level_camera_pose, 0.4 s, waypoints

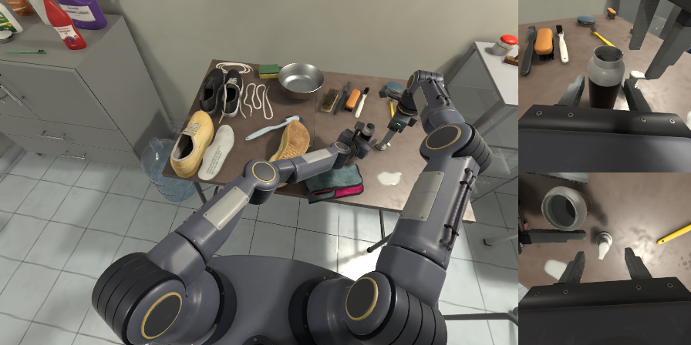R 474 687 585, 2 100 3, 56 -4 83, 62. L 400 717 596, 68 34 64, 69 0 -73, 62. Camera 1492, 0 85 52, 100 0 0
R619672396502600503556496583062 L600679399568534564569500427062

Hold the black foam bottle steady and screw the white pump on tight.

R619672396502600503557496582062 L600679399568534565569500427024
